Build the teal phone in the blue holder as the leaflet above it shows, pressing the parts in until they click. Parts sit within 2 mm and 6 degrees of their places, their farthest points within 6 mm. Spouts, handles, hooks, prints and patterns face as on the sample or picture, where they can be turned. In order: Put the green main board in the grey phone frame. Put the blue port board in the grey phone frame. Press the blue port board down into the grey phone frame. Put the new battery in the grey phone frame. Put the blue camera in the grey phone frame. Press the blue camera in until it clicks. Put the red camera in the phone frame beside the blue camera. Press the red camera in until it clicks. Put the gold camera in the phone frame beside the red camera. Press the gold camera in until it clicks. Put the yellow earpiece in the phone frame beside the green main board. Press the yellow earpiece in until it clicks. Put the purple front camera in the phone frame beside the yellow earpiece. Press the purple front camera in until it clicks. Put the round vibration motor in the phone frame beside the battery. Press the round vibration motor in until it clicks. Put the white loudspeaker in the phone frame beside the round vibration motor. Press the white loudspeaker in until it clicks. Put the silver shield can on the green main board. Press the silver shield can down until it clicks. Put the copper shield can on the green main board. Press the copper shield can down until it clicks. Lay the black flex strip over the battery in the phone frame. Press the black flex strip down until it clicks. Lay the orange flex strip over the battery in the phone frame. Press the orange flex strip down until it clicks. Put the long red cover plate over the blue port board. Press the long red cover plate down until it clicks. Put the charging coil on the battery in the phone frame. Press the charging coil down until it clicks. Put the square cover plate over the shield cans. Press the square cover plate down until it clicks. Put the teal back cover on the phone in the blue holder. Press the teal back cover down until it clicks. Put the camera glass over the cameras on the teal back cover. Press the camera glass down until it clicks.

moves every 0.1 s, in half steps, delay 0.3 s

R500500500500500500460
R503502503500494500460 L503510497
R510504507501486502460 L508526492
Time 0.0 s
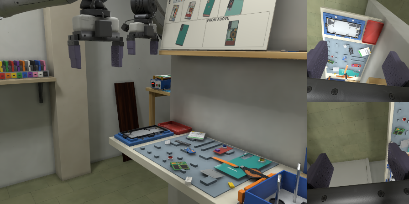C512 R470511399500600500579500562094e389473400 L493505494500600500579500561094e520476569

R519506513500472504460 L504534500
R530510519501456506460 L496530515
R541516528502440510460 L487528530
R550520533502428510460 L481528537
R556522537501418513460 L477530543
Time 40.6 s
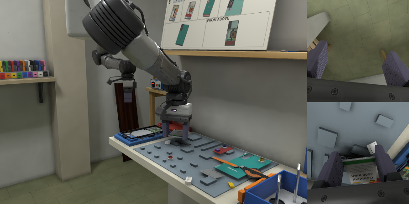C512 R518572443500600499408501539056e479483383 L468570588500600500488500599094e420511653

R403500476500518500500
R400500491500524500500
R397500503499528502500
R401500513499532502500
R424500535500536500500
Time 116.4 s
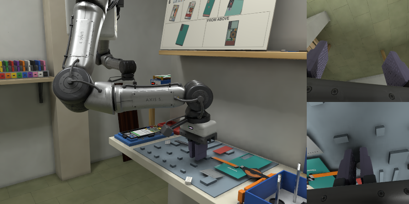C512 R537577417507600506440500580011e451528416 L468570588500600500488500599094e420511653

hold
R500500500500500500508
hold
hold
hold
hold
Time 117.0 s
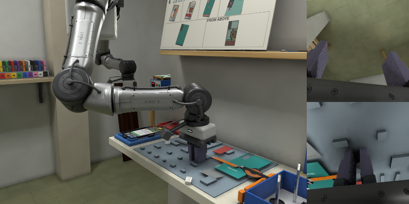C512 R536578417508599506440500580011e451528416 L468570588500600500488500599094e420511653

hold
R500496500
R500484500
R501472498
R501478498
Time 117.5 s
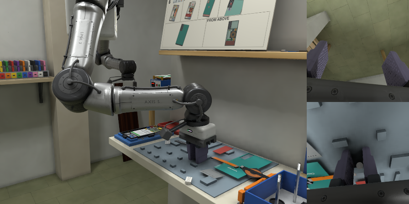C512 R536578417508599506440500580019e451528416 L468570588500600500488500599094e420511653

hold
hold
hold
R512500517
R524500533
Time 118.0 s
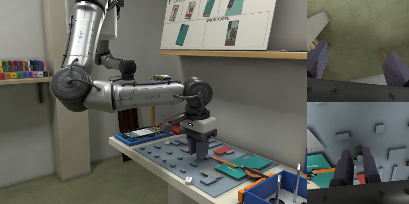C512 R536574416508599506440500580019e451528415 L468570588500600500488500599094e420511653

R532502544
R532504544
R521508530502500501500
R509514513
R501512503
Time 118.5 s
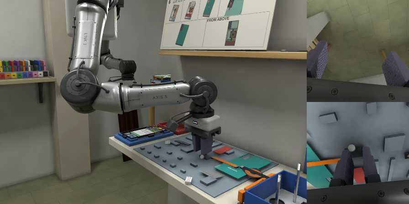C512 R543574425508599506440500580019e457530419 L468570588500600500488500599094e420511653

hold
R495500497
R490498493
R487500490
R487500490e486502502
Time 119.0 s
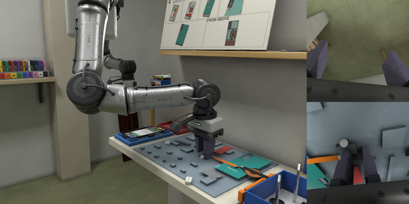C512 R543577426508599507440499580019e458531420 L469570588500600500488500599094e420511653

R489500490e486502502
R488498492
R494486495502500496500
R498476495505498494503
R501480494517490483500
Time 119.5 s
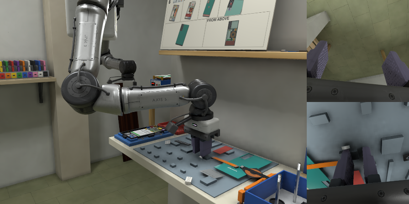C512 R540576424508599507440499580019e455531419 L468570588500600500488500599094e420511653

R502490490529484472500
R500492487531484466500
R500492487530484465500
R501494489524488472500
R501494494516492481500
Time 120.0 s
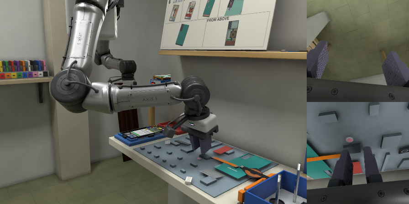C512 R540572422525593526432498573022e447529417 L468570588500600500488500599094e420511653

R502496496507496490500
R501500498502500496500
hold
hold
R499512502
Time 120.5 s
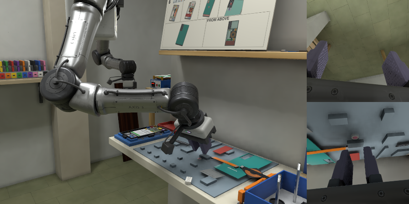C512 R540571420537584540427500569022e443529418 L468570588500600500488500599094e420511653

R498524504
R498526504
R499520502
R501512498
hold
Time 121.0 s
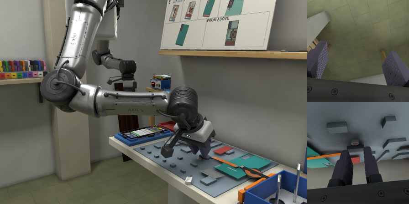C512 R540575420537584540427500569022e443529419 L468570588500600500488500599094e420511653

R500500500
R500500500500500500497
R500500500
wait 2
R500500500500500500497
hold
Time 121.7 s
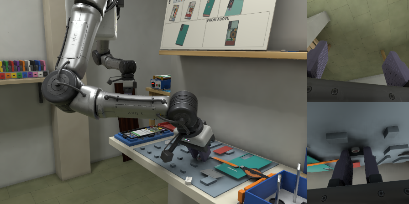C512 R540576420537584539428500569022e443530419 L468570588500600500488500599094e420511653

R500500500500500500497
hold
R500500500500500500497
hold
R500500500500500500497
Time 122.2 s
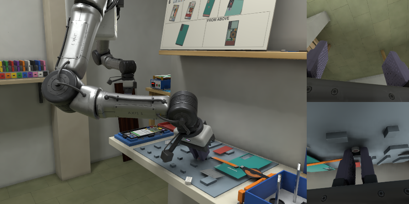C512 R540576420537584539428500569013e443530419 L468570588500600500488500599094e420511653

hold
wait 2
R496476503e496500500
R489456508500498500500e486496498
R464462530500494500500
R435476553500490500500
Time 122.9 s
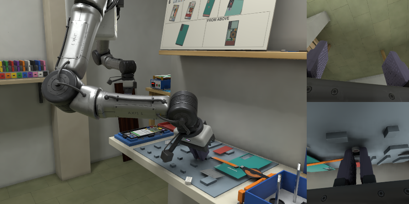C512 R540574421537584540427500569011e443530420 L468570588500600500488500599094e420511653

R415490568500490500500
R413498572500488500500
R415500573502488501500e422486534
R416500571502488501500e422484539
R414502570500488500500e423478537
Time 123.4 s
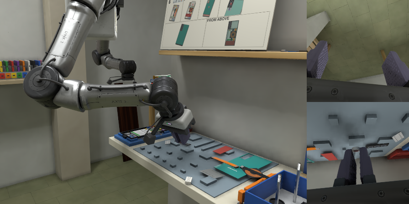C512 R523568435534584542422500563011e426527423 L468570588500600500488500599094e420511653

R411502571500488500500e423472537
R414500570502488501500e427468538
R418500567502488501500e431464538
R426500563500488500500e439464536
R439504551500492500500e451470530
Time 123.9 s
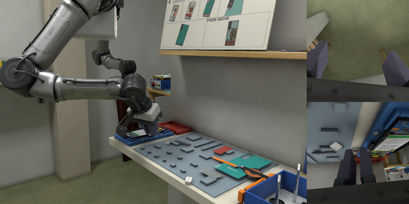C512 R499568454529584546416500554011e404520434 L468570588500600500488500599094e420511653

R458512533502494501500e467480522
R475518519
R491514509500498500500
R496506503
hold
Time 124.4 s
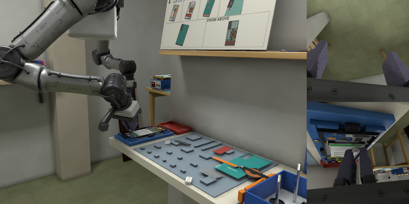C512 R484570466525584548412500547011e393513442 L468570588500600500488500599094e420511653

hold
R500502500
R500506500
R500508500
R501506498
R501504498
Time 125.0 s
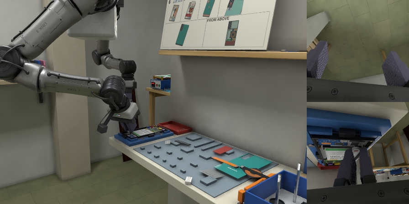C512 R484572466525584548412500547011e393513442 L468570588500600500488500599094e420511653

R500502500499500497505
hold
R500500500500500500500
hold
R500498500
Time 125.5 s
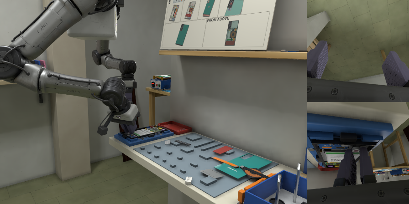C512 R484573466526584548412501547011e393513442 L468570588500600500488500599094e420511653

R500488500
R500480500
R500484500
hold
hold
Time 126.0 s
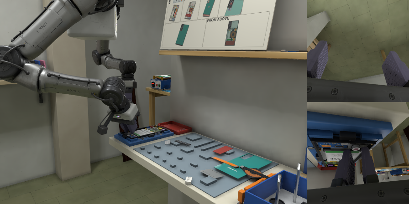C512 R484571466526584548412501547016e392513441 L468570588500600500488500599094e420511653

hold
R498502495485500508484
R493506490470500517500
R493508488456500523500e520530523
R491508482444500529500e533542529
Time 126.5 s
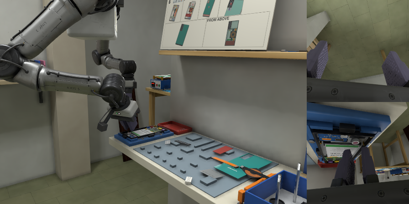C512 R483570466524587544412500547016e393513442 L468570588500600500488500599094e420511653

R490506480440500534500e542546524
R491504481441500532500e549544518
R492500483450500527500e544536514
R493500488462500520500
R497506492479500512500
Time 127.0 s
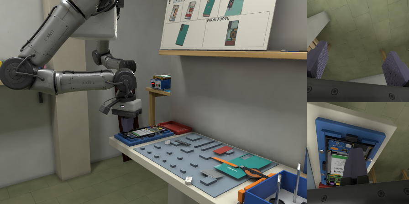C512 R481572461498600497412500547000e401523448 L469570588500600500488500599094e420511653

R499514497
R500512500
hold
R500504500
R502506501
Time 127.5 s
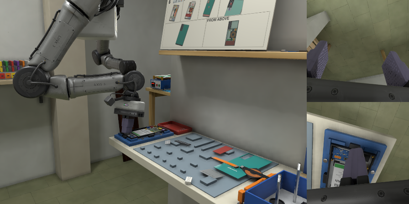C512 R480574459488597479412500547000e406527449 L468570588500600500489500599094e420511653

R502510501
R500518500
R498524499
R498530499
R498532499
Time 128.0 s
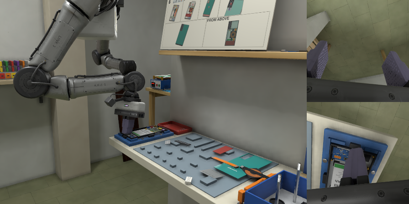C512 R481574460489597479412500547000e407527449 L468570588500600500488500599094e420511653

hold
hold
R500508496
R505488489497500501523
R527478457501498498500
R546478425505494498500
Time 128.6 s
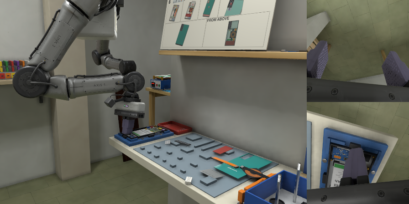C512 R481574460489597480412500547000e407527449 L468570587500600500489500599094e420511652

R558486410508492497500e543506447
R560496411508494497500e543506450
R560500411508494497500e547504447
R560500409508492497500
R560500409509492495500
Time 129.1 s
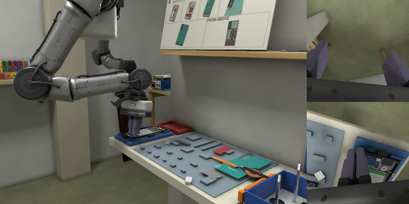C512 R491570443491598484410499543011e416529437 L469570587500600500488500599094e420511653

R560500409509494495500
R560500411508494497500e553494454
R560500409506492496500e554492457
R560500409507492494500e554488455
R558500410507494494500e555486457
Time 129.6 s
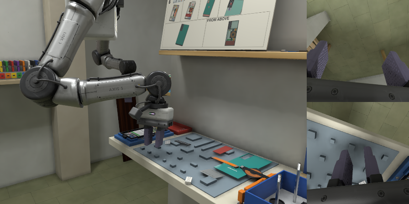C512 R507570418495600492407498537023e430528422 L468570588500600500488500599094e420511653

R553502421506494496500e555488464
R545504433506494496500
R530512455
R517516473501498498500
R507514490
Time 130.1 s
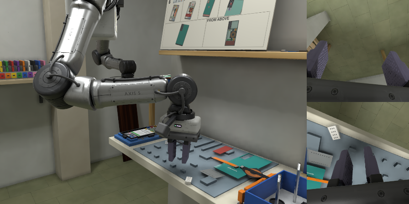C512 R523571395499600499405499531023e445524411 L468570588500600500489500599094e420511653

hold
hold
hold
R499512502
R499522502
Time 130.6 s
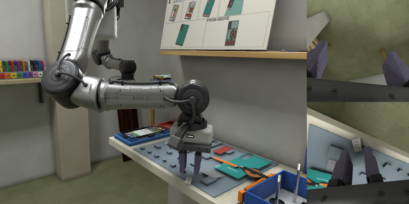C512 R527573389500600500404500529023e448524410 L468570588500600500489500599094e420511653

R499524502
R500520500
R500512500
hold
hold
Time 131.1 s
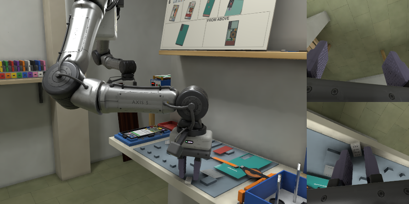C512 R527578390500600500404500529023e448525411 L468570588500600500488500599094e420511653

R500500500500502500497
hold
hold
hold
R500500500500500500497
hold
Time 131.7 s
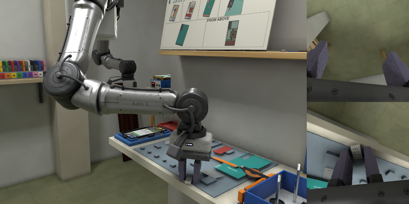C512 R527578390500600500405500530021e448525411 L468570588500600500488500599094e420511653

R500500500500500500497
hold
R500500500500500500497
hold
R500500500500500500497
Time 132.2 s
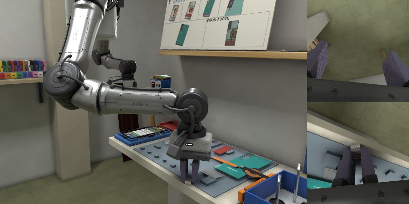C512 R527578390500600500405500530014e448525411 L468570588500600500488500599094e420511653

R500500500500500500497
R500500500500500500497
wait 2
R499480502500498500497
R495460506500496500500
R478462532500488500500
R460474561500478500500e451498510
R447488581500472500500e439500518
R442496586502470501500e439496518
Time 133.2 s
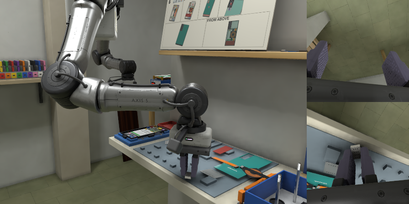C512 R526573391500600500404500528014e444523410 L469570588500600500488500599094e420511653

R445500585502468501500e441492517
R445500585500468500500e444490516
R444500586500470500500e447490515
R444502586502470501500e451488515
R445500585502468501500e455486512
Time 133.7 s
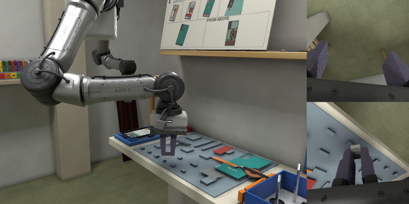C512 R511570413500600500400500500014e428522415 L469570588500600500488500599094e420511653

R445500585500468500500e456486513
R445500585500468500500e461488513
R445500585502470501500e465488512
R445500585502470501500e469488514
R446500583502470501500e473490516
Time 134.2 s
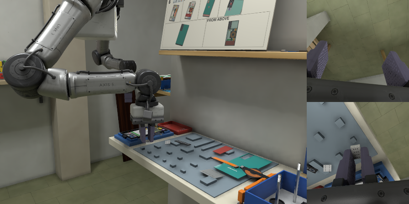C512 R496570437500600499404500470014e415518418 L468570588500600500488500599094e420511653

R452502575500472500500e478494514
R459504563500476500500e483498512
R473510543502484501500
R484514525502490501500
R492510512
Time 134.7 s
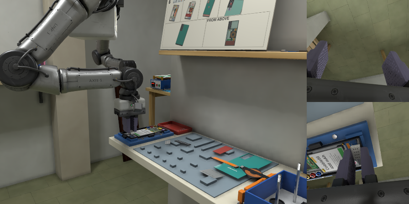C512 R481570459500600500416500445014e408516422 L468570588500600500489500599094e420511653

hold
hold
hold
R498504499
R498508499498500499500
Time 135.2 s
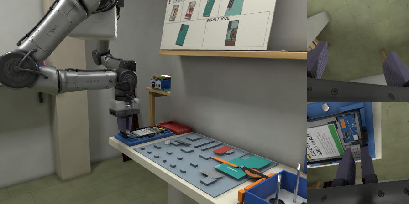C512 R478572464500600500420500440014e408516423 L468570588500600500488500599094e420511653

R498508499
R500506500
hold
R500500500500500500504
hold
R500498500
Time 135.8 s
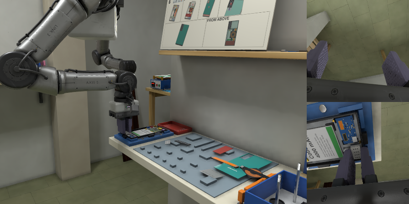C512 R478574464500600500420500440014e408516424 L468570588500600500488500599094e420511653

R500488500
R500480500
R500486500
R500496500
hold
hold
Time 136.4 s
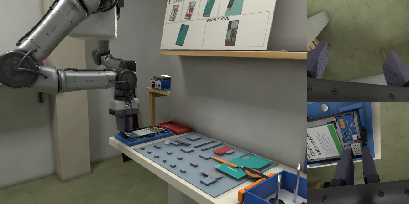C512 R478571464500600500420500440018e408516423 L468570588500600500488500599094e420511653

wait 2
R498500504512500508483
R498502510523500517500e512506493
R498502508526500521500e516508494
R498502510525500518500
R499506506515500509500
